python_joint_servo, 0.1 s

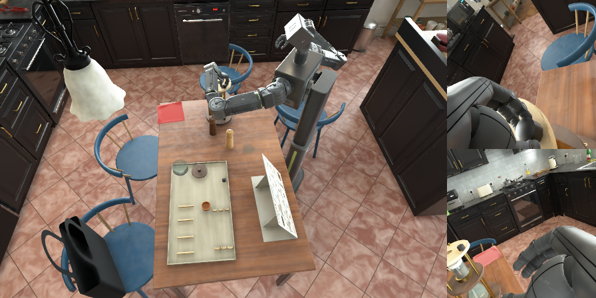R joints -50 43 67 130 120 -67 22, 301 -342 448, 8 86 -50, 100 -9 0, 27, tips 13 20 105, 18 59 106, 3 59 106, -11 60 102, -23 61 92. L joints 73 46 -73 102 106 -71 -49, 463 101 351, 0 1 -100, 17 99 1, 18, tips 13 -24 104, 20 -56 105, 5 -53 104, -9 -35 47, -18 -35 42. Torso joints 862. Base. Camera -268 1220 1516, 32 -49 -81, -84 -55 0
right.servo_j([-0.865, 0.755, 1.177, 2.266, 2.101, -1.161, 0.380])
right.gripper.move(0.027)
right.move_thumb(0.013, 0.020, 0.105)
right.move_index(0.018, 0.059, 0.106)
right.move_middle(0.003, 0.059, 0.106)
right.move_ring(-0.011, 0.060, 0.102)
right.move_little(-0.023, 0.061, 0.092)
left.servo_j([1.270, 0.800, -1.277, 1.781, 1.850, -1.242, -0.856])
left.gripper.move(0.018)
left.move_thumb(0.013, -0.024, 0.104)
left.move_index(0.020, -0.056, 0.105)
left.move_middle(0.005, -0.053, 0.104)
left.move_ring(-0.009, -0.035, 0.047)
left.move_little(-0.018, -0.035, 0.042)
torso.move(0.862)
base.move(0.000, 0.000, 0.000)

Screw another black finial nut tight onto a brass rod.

right.servo_j([-0.866, 0.753, 1.174, 2.265, 2.101, -1.161, 0.376])
right.move_ring(-0.011, 0.059, 0.102)
left.servo_j([1.439, 0.699, -1.488, 1.610, 2.086, -1.371, -1.308])
left.gripper.move(0.004)
left.move_thumb(0.014, -0.037, 0.100)
left.move_index(0.019, -0.050, 0.103)
left.move_middle(0.005, -0.049, 0.103)
left.move_ring(-0.009, -0.036, 0.047)
torso.move(0.863)
